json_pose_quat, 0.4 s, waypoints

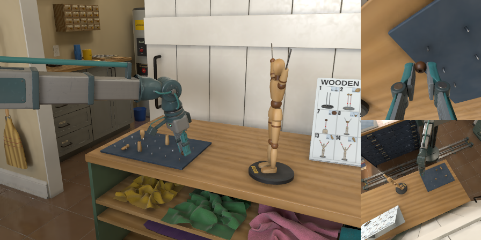R 665 -420 51, 23 -13 -96, 50 87 1, 16. Base. Camera -230 -880 474, 84 45 -30, 46 -89 -2
{"arm": {"position": [0.665, -0.420, 0.051], "rotation": [0.131, 0.258, 0.957, -0.032], "gripper": 0.016}, "base": [0.000, 0.000, 0.000]}

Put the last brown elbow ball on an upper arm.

{"arm": {"position": [0.628, -0.507, 0.173], "rotation": [0.186, 0.223, 0.957, 0.009], "gripper": 0.000}}
